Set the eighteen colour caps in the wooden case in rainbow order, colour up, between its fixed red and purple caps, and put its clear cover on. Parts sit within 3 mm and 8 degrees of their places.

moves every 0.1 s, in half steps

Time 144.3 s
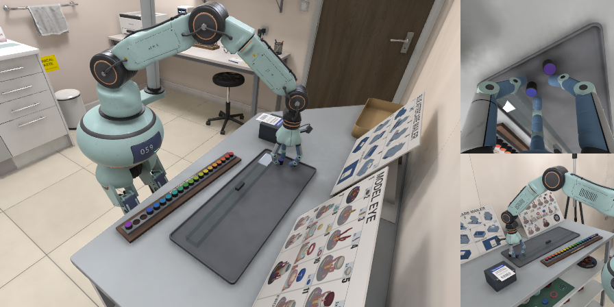C536 R559643439500600500494500400042t500472647i525515646m475515647e490530452

Rt500505501i508505502m504498501
Rt500507500i508505502m505497500
Rt500508499i509505501m506497499
Ri509505501m506496499
Ri509505501
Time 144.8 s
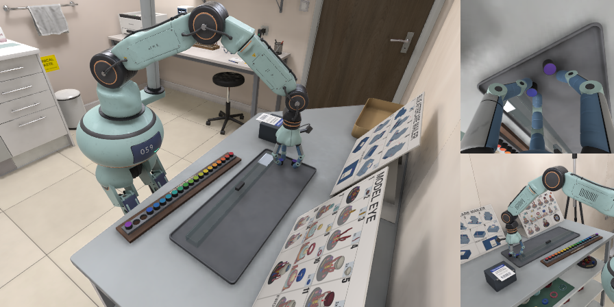C536 R559643439500600500494500400040t500482647i538522649m482511647e490530452

Ri508504500m503498499
Rt500502499i507504499m505496498
Rt500503498i506503499m506495497
Rt500504498i506503499m507494497
Ri506504498m507494496
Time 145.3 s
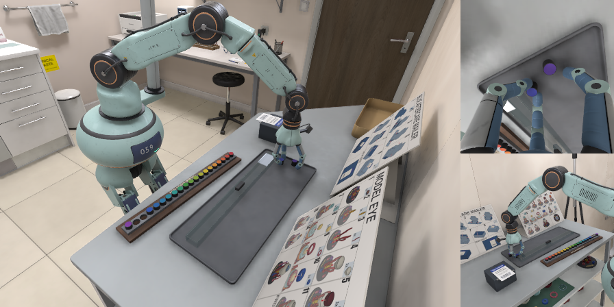C536 R559643439500600500494500400045t500482647i549528648m485509647e490530452

R500496500t500505498i506504499
R500482500t500506498i505503499m505493497
R496462498500502500500
R481442489500506500500
R463432476500512500500
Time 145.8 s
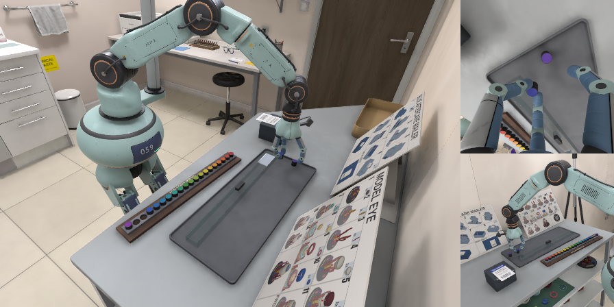C536 R556634437500600500490500400049t500483647i554531647m486510647e487524452

R438450461500522500500
R417476450500528500500
R409494445500530500500
R409498443500530502500
R411500445500530502500
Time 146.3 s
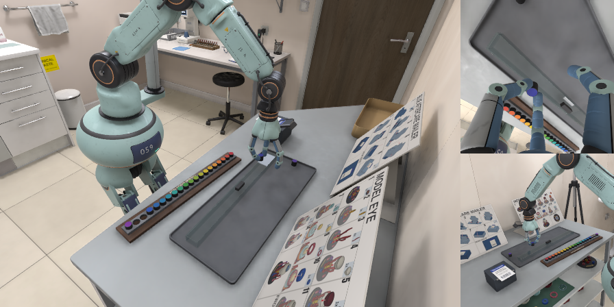C536 R533629423500600500465500406049t500483647i555531647m486510647e474509445

R409500443500532502500
R409500443500532502500
R409500445500530502500
R411500447500530500500
R411500445498532500500
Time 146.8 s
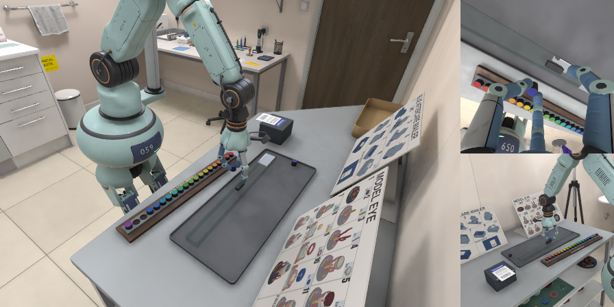C536 R508629408501600500438501421049t500483647i555531647m486510647e462500438

R411500445498530502500
R409500445500530502500
R411500445500530502500
R411498445500530502500
R409500445500530502500
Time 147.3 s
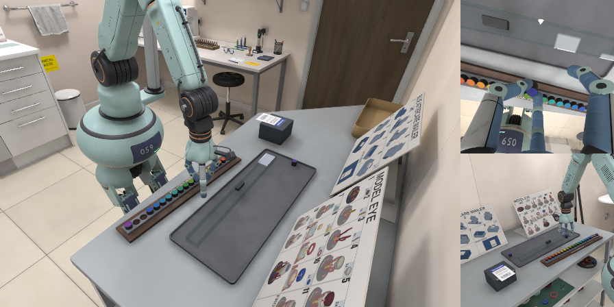C536 R483629392500600501418501442049t500483647i555531647m486510647e450496431

R411500445498530500500
R413500445498530500500
R409500445500532502500
R411500445500530502500
R411502445500530502500
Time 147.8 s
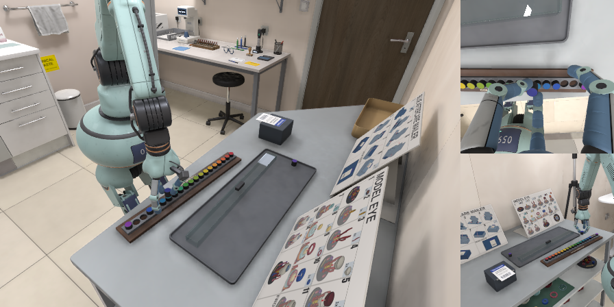C536 R461629379501600500406501466049t500483647i555531647m486510647e439495423

R413510445498530502500
R421518450498528502500
R446528467500518500500
R473534485500508500500
R492524494
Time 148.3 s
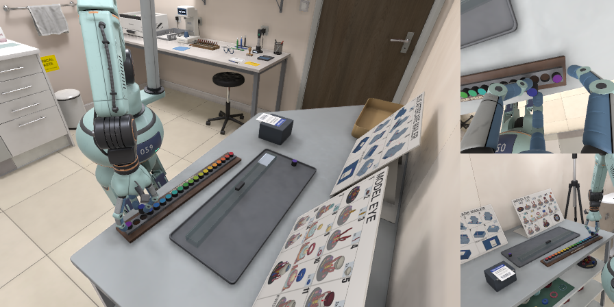C536 R443635368501600501401501486049t500483647i555531647m486510647e432499413

R500508498
hold
hold
R500510500
R500520500
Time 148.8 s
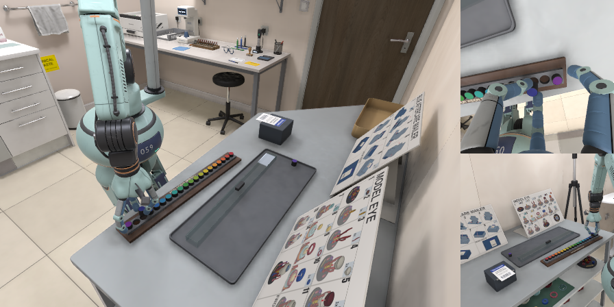C536 R443637368500600500401500485049t500483647i555531647m486510647e432500412

R500522500
R500518500
R500514500
R500510500
hold
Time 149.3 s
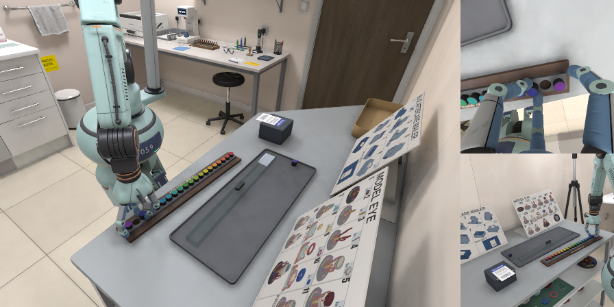C536 R443641368500600500401500485049t500483647i555531647m486510647e433503409

R500502500
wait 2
Rt500496498m496502499
hold
Rt500496498
Rt500494500m496503500
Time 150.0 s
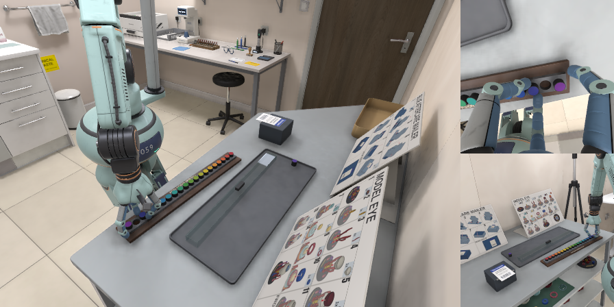C536 R443641368500600500401500485054t500479645i555531647m483511646e433503409

Rt500492502m494503501
Rm494503501
hold
Rm497500500
hold
hold
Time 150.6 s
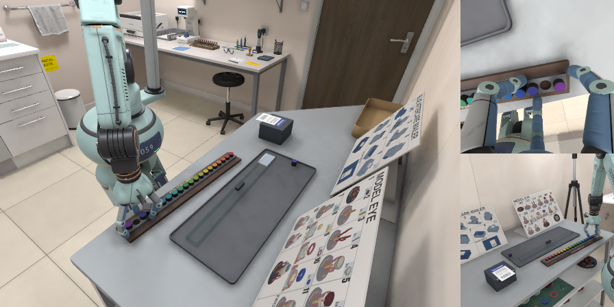C536 R443641368500600500401500485064t500471647i555531647m476514647e433503409

R500494500
R500488500
R500480500
R500476500
R500484500
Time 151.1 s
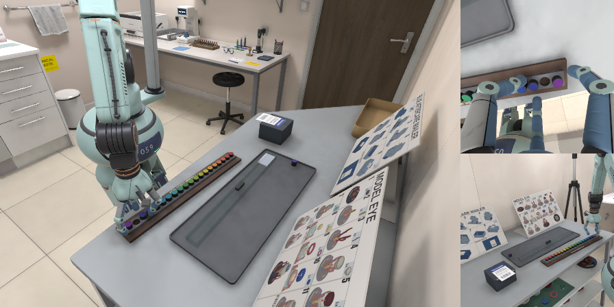C536 R443637368500600500401500485064t500471647i555531647m475514646e432500412

hold
hold
R502482502i496498499m499501500
R510464507i491495499
R539462522i491495499
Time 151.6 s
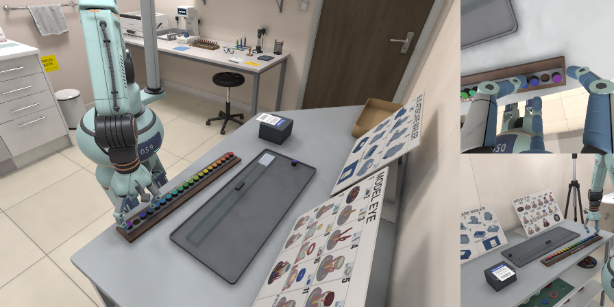C536 R444633368500600500401500485062t500471647i551529647m475514647e432498415

R570470536i490494500
R587484547500498502500i489494500
R593494553i489494500
R593500551500498500500i490494500
R595500551500498498500i490494500
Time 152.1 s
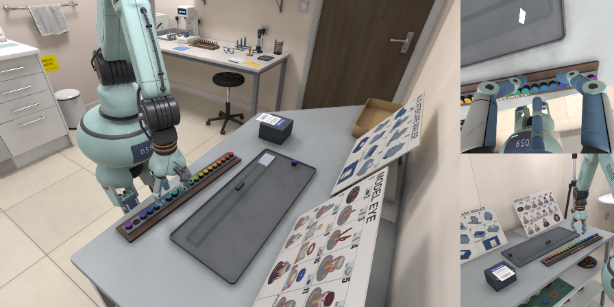C536 R464629379499600500401499484052t500471647i537522646m475515647e442495424

R595500551500498498500i490494500
R595500551t500501500i499499500m502499500
R595500553502496500500t500506498i496498498m508495497
R595500553t500501500i498499500m502499500
R595500551500498498500t500498500i495498500m498501500
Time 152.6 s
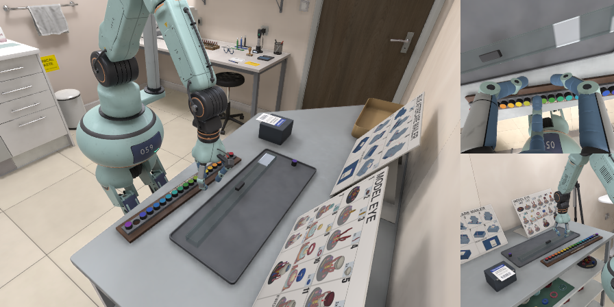C536 R493629395499600500402499482039t500475646i528516645m479512645e454498431

R595500551500498498500i497498501
R595500553m497502501
R595500551502498498500
R595502551500496498500
R595502551
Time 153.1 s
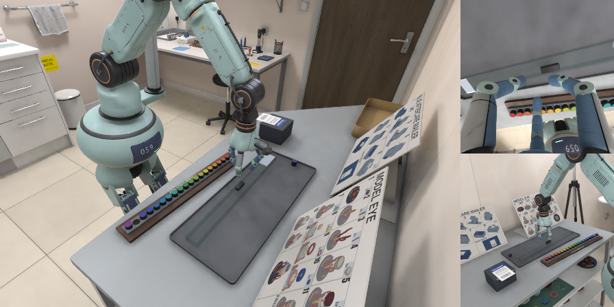C536 R520629409500600500402500479043t500471646i525514646m475515647e466504438

R595500551500498500500
R595500551502498500500
R595500551
R595500551500498498500
R595500553
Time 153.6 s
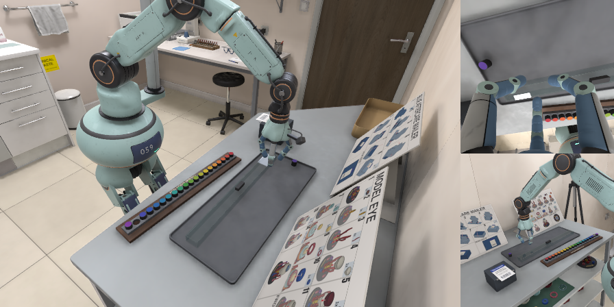C536 R546629424499600500403499478043t500471646i525514646m475515647e479515445

R595504553500498498500
R591518549500496498500
R578532542
R552542527
R523542511
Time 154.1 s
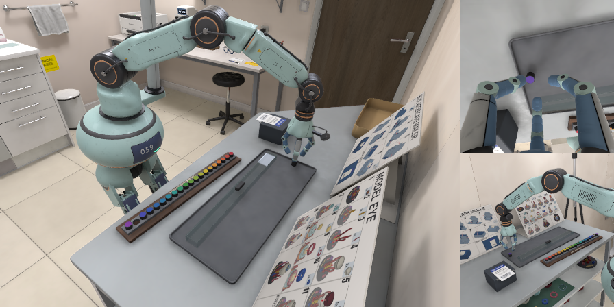C536 R567633435499600500403499476043t500471646i525514646m475515647e491534451

R506528502
R502508500
hold
hold
R498512498
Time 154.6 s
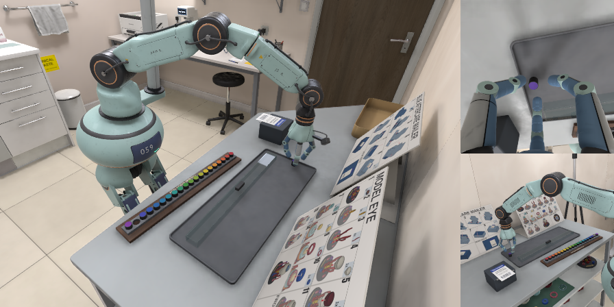C536 R569638436500600500403500476043t500471646i525514646m475515647e492537451

R496522498
R498524498
R498520500
R498512500
hold
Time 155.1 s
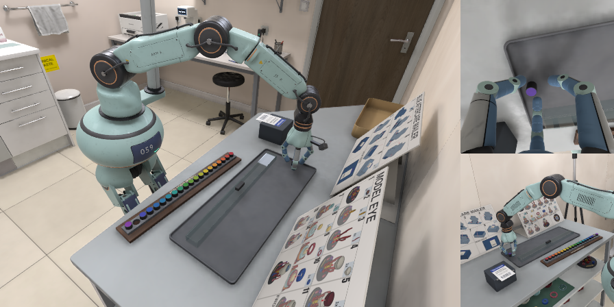C536 R568643436500600500403500476043t500471646i525514646m475515647e493539451

hold
Rt500505501i506503500m504498501
Rt500504502
Rt500505501i506504500
Rt500507500i506504501m505497500
Rt500508498i506504500m505497499
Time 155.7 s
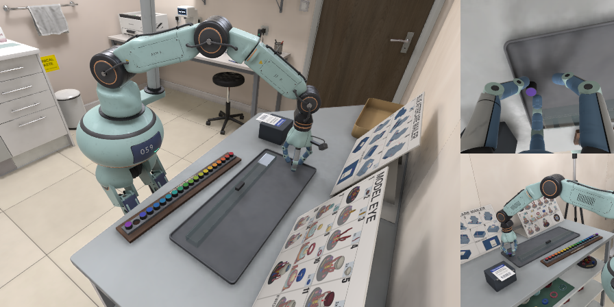C536 R568643436500600500403500476041t500476648i532518647m479513648e493539451

Rt500506499i506504500m505497499
Ri505503499m505497499
Ri504502500
Rt500502500m505497499
Rt500503499m505496498
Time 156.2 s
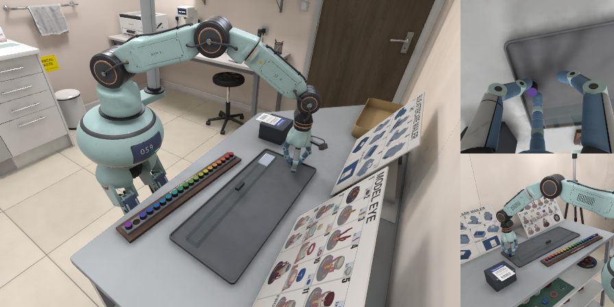C536 R568643436500600500403500476038t500482647i539522647m484510647e493539451

Rt500504499m505495498
Rt500505499m505494498
R500498500t500506498m504493497
R500482500m504492497
R496462498
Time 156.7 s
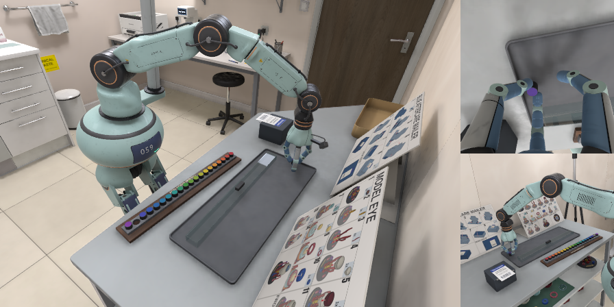C536 R568641436500600500403500476037t500483647i539522647m485509647e493538451

R481440489
R461432476
R436448463
R417478452500502502500
R409494447500504502500
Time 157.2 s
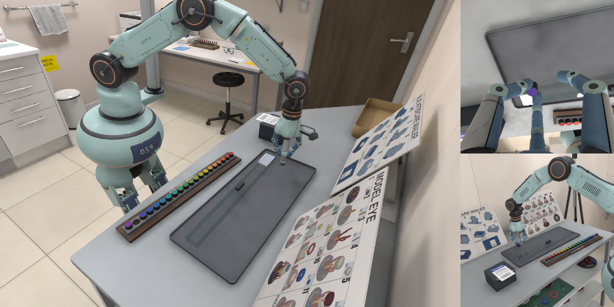C536 R552629427500600500403500477037t500483647i539522647m485509647e483520448

R407498447
R407498449
R407500449500502502500
R407500447
R407500447500502500500
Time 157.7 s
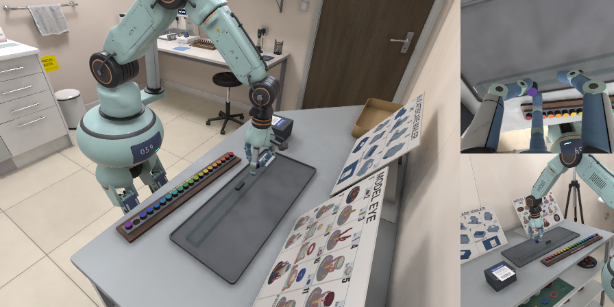C536 R527629412500600500402500478037t500483647i539522647m485509647e471507440

R407500447500504500500
R407500447
R407500447500502502500
R409500447
R407500447500502502500
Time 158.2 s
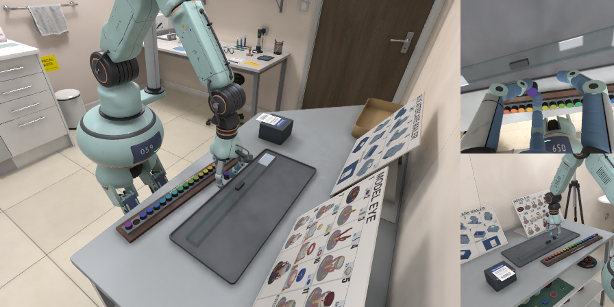C536 R504629399501600500402501481037t500483647i539522647m485509647e458500433

R407500449
R409498449500502500500
R407500447500504500500
R407500447
R409500447
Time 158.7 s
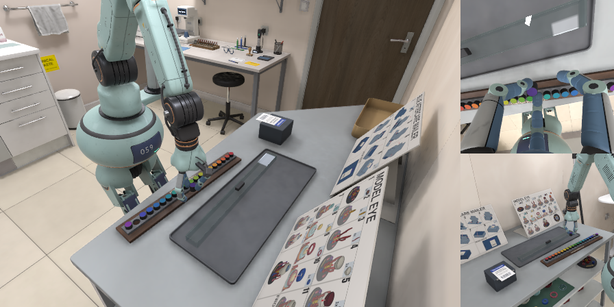C536 R478629385501600500401501483037t500483647i539522647m485509647e446496426

R409500447498502502500
R407500447
R407500449500502502500
R409502449500502500500
R411510449500502500500
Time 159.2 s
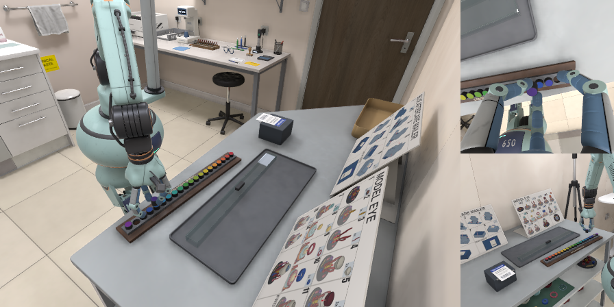C536 R450629369501600500401501485037t500483647i539522647m485509647e435496419

R417518452
R444528469498502502500
R475534485
R492524494
hold
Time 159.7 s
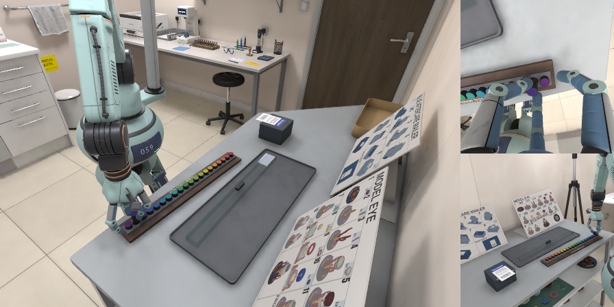C536 R439636363500600500401500486038t500483647i539522647m485509647e430501411

R500500500500500500500
hold
hold
R500510502
R500520502
R500522500
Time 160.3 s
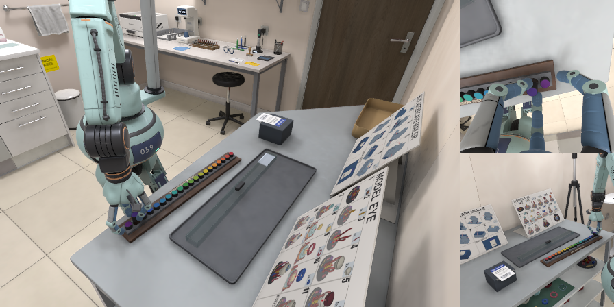C536 R439638363500600500401500486038t500483647i539522647m485509647e430502409

R500518500
R500514500
R500510500
R500506500
hold
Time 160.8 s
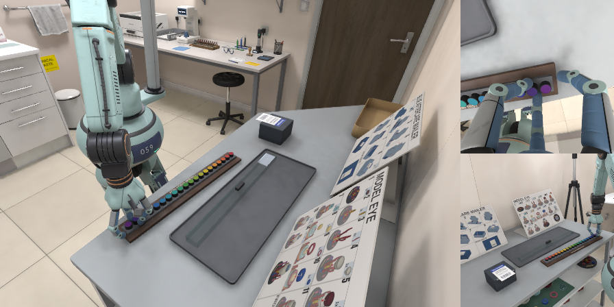C536 R439641363500600500401500486038t500483647i539522647m485509647e431504407

hold
hold
Rt500500499m500500499
Rt500499500m501500500
Rt500498500i502501500m498501500
Rt500496500i504502500m497501500
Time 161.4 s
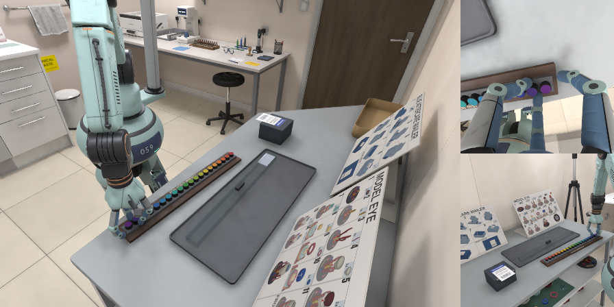C536 R439641363500600500401500486039t500481647i539522647m484510647e431504407

Rt500484499i509505500m485507499
Rt500472499i518511500m475513499
Rt500477500i513508500m479512500
Ri506504500m487508500
Ri497498500
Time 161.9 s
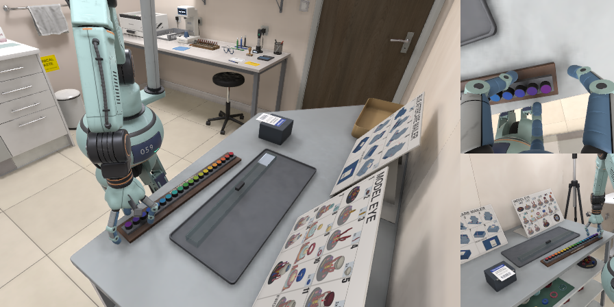C536 R439641363500600500401500486086t500455647i555532647m461522647e431504407

Ri493496500
Ri492495500
Ri491495500
Ri491495500
hold
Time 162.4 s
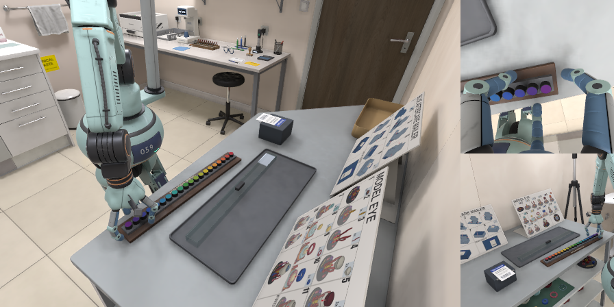C536 R439641363500600500401500486080t500454647i545526647m460523647e431504407

hold
hold
hold
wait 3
R500490500
R502472502500498500500
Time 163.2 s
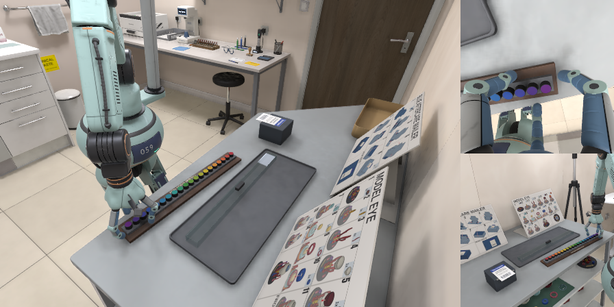C536 R439640363500600500401500486077t500454647i540523647m460523647e431504408

R510458505500490500500
R525450511500478500500
R535454516500470500500
R541470518500464500500
R541486518500464500500
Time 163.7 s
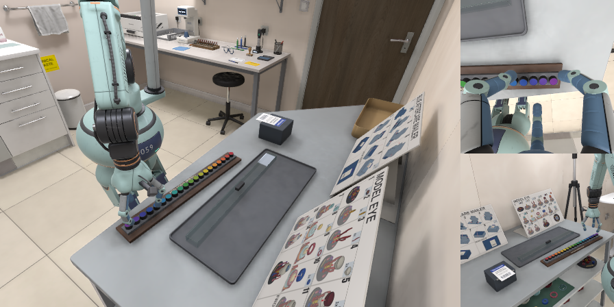C536 R445630366500600499405500469077t500454647i540523647m460523647e432497416

R541496518502464500500
R541498518502464500500
R541500518500464500500
R541500518500462498500
R541500520500464498500
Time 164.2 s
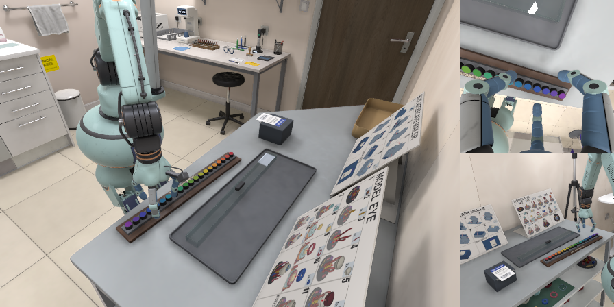C536 R457629371500600500422499438077t500454647i540523647m460523647e437496419

R541500518500464500500
R541500518500464500500
R541500518502464500500
R541500518502464500500
R541500518500464498500
